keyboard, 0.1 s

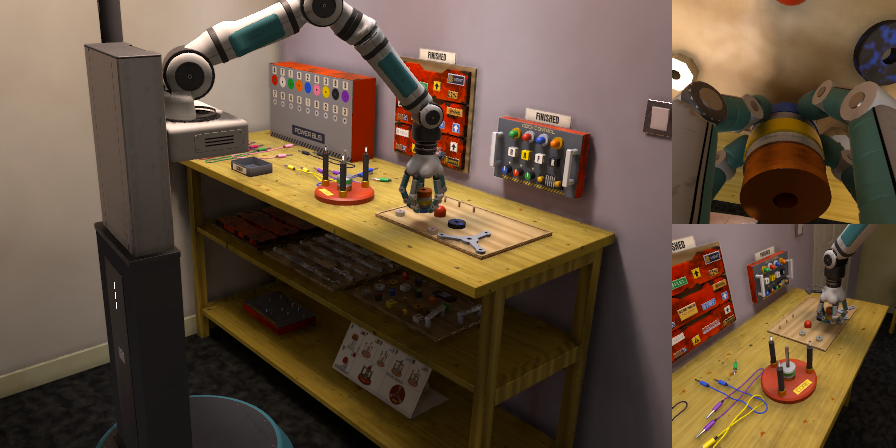R 247 638 1884, 0 100 0, 2 0 -100, 42, tips 0 -28 146, 28 -9 146, 17 24 147, -18 25 146, -28 -9 146. Base. Camera 704, 0 35 94, 100 -1 0

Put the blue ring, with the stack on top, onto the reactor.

> a2 r16 w2 x15
